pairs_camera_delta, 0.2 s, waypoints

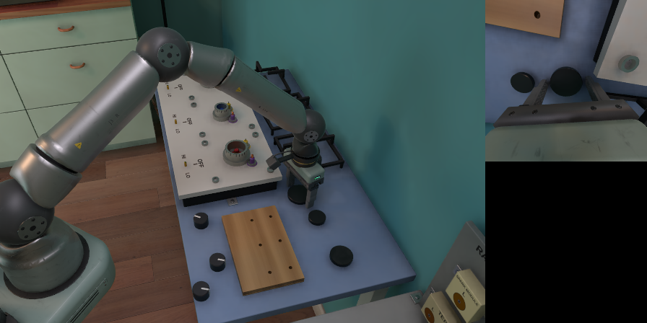R 150 81 1119, 1 72 69, -49 -60 63, 76. Base. Camera 854, 0 -72 -69

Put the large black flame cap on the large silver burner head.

position x=+0 y=+0 z=+0 rotation rx=+0.0 ry=+0.2 rz=+0.2 grip=-40 | base forward=+0 left=+0 turn_left=+0.0
